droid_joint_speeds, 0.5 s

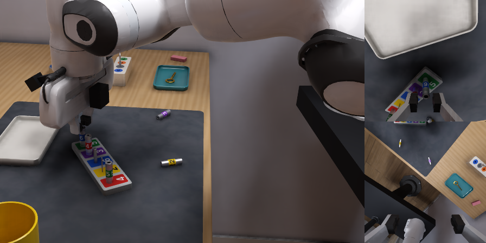R joints 49 -28 -35 138 -6 59 -192, 490 -250 306, 5 20 -98, 52 -84 -15, 80. L joints 9 67 40 54 -39 71 19, 741 -30 63, 0 0 -100, -41 -91 0, 22. Camera 627 771 485, -8 -88 -46, -100 8 4

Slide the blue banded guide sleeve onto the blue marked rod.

[0.00, 0.00, 0.00, 0.00, 0.00, 0.00, 0.00, 0.00, -0.01, 0.11, 0.05, -0.02, -0.10, -0.05, 0.03, 0.72]
